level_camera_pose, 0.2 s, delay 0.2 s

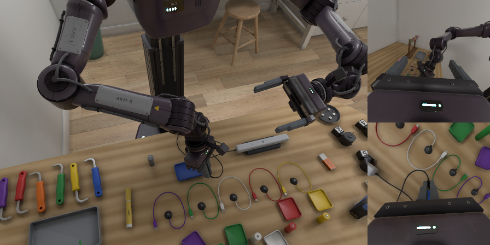R 74 760 346, 26 93 -26, -50 -10 -86, 6. L 214 498 400, -95 7 -32, -32 -17 93, 110. Base. Camera 812, 0 81 58, 100 0 0
R518690336526593474450490414006 L553624350405507468468483593110 B500500500

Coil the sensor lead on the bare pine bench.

R509686336520591463414497448000
